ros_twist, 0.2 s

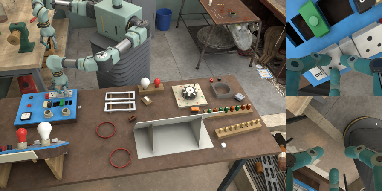R 387 -292 1003, -1 0 -100, -84 54 1, 41, tips 0 -29 147, 25 14 146, -25 14 146. L 565 -7 873, 1 -1 -100, 72 -69 2, 19, tips 0 19 143, 15 -7 143, -15 -7 143. Base. Camera 1059 979 1903, -55 -41 -73, -60 80 1

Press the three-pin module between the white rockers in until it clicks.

right_twist: {linear: {x: 0.003, y: 0.000, z: -0.002}, angular: {x: 0.00, y: 0.00, z: 0.00}}
right_gripper: {position: 0.042}
right_thumb: {thumb_x: 0.000, thumb_y: 0.000, thumb_z: 0.000}
right_index: {index_x: 0.000, index_y: 0.000, index_z: 0.000}
right_middle: {middle_x: 0.000, middle_y: 0.000, middle_z: 0.000}
left_twist: {linear: {x: -0.015, y: 0.068, z: 0.113}, angular: {x: -0.01, y: 0.02, z: 0.25}}
left_gripper: {position: 0.060}
left_thumb: {thumb_x: 0.000, thumb_y: 0.025, thumb_z: 0.000}
left_index: {index_x: 0.029, index_y: -0.022, index_z: -0.001}
left_middle: {middle_x: -0.030, middle_y: -0.018, middle_z: -0.001}
cmd_vel: {linear: {x: -0.001, y: 0.001}, angular: {z: 0.00}}
